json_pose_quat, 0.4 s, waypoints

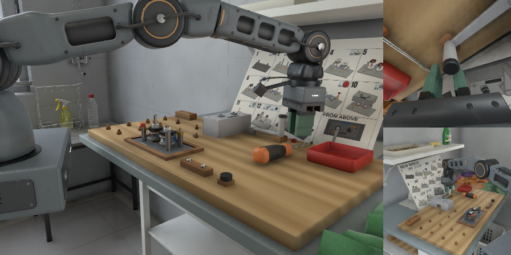R 700 -50 53, 0 0 -100, 18 98 0, 21. Camera 234 -589 219, 33 92 -24, 94 -34 0
{"arm": {"position": [0.700, -0.050, 0.053], "rotation": [0.002, -0.090, -0.996, -0.001], "gripper": 0.021}}

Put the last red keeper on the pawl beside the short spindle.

{"arm": {"position": [0.700, -0.051, 0.032], "rotation": [0.001, -0.090, -0.996, -0.001]}}
